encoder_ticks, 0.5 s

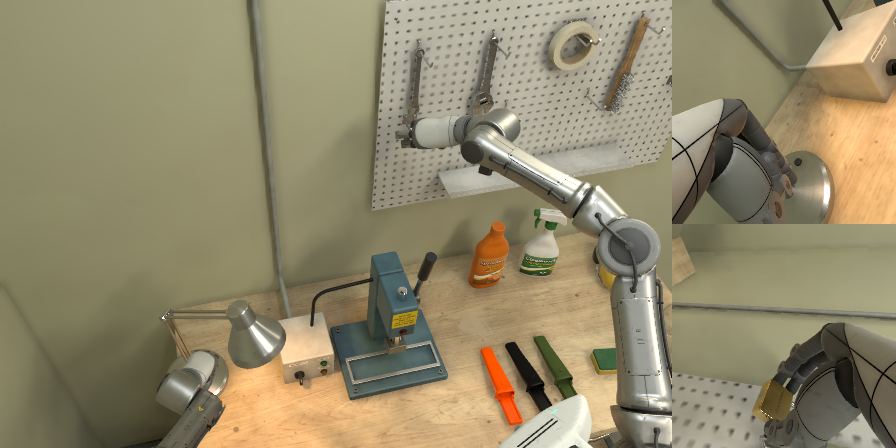R joints 124 41 -105 58 136 -32 -68, 881 -68 624, 80 -4 -60, 10 99 7, 34, tips 14 24 134, 26 74 135, 7 75 135, -12 46 60. L joints 62 89 -92 102 70 -13 15, 647 511 140, 16 6 -98, -89 45 -11, 0, tips 22 -48 87, 19 -50 134, 7 -47 80, -11 -43 71. Torso joints 863. Camera -194 399 1560, 66 -17 -73, -24 -97 1
3455,2518,855,2710,3590,1687,1276,34,14,24,134,26,74,135,7,75,135,-12,46,60,2752,3060,1004,3203,2846,1906,2220,0,22,-48,87,19,-50,134,7,-47,80,-11,-43,71,863

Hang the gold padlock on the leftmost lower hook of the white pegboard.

3441,2525,806,2774,3554,1826,1295,19,16,47,128,25,64,133,6,64,131,-12,46,60,2751,3061,1005,3205,2844,1905,2222,0,23,-48,87,18,-52,135,7,-47,80,-11,-43,71,863
